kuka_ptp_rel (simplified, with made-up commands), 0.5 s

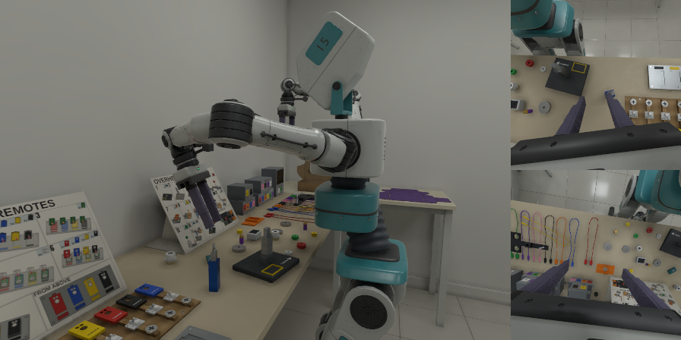R joints -10 131 33 97 -47 100 -153, 371 -347 394, 0 0 -100, 0 100 0, 128. L joints 114 59 -116 96 -61 101 -135, 371 326 182, -40 -9 -91, -20 98 -1, 51. Torso joints 359. Base. Camera -81 1038 429, 41 -91 -12, -91 -41 0

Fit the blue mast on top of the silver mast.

L: PTP_REL {A1 -1.38, A2 5.71, A3 -0.16, A4 -2.74, A5 -5.66, A6 -1.88, A7 -3.04}
